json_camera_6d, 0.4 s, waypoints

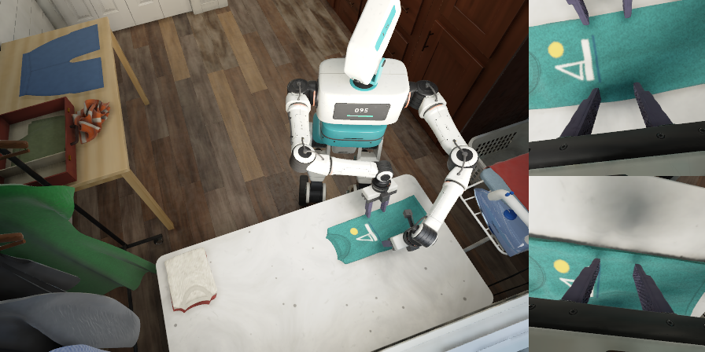R 470 150 1416, 13 65 75, 94 -33 12, 60. L 516 261 1348, -3 25 97, 94 -33 12, 60. Base. Camera 2115, -7 -51 -86
{"right": {"position": [0.470, 0.150, 1.416], "rotation": [-0.326, -0.681, 0.655, 0.936, -0.331, 0.121], "gripper": 0.060}, "left": {"position": [0.516, 0.261, 1.348], "rotation": [-0.344, -0.910, 0.229, 0.938, -0.326, 0.116], "gripper": 0.060}, "base": [0.000, 0.000, 0.000]}

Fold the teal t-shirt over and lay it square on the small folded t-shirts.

{"right": {"position": [0.471, 0.167, 1.442], "rotation": [-0.321, -0.718, 0.617, 0.939, -0.327, 0.108], "gripper": 0.060}, "left": {"position": [0.518, 0.275, 1.373], "rotation": [-0.348, -0.890, 0.294, 0.938, -0.329, 0.114], "gripper": 0.060}, "base": [0.000, 0.000, 0.000]}
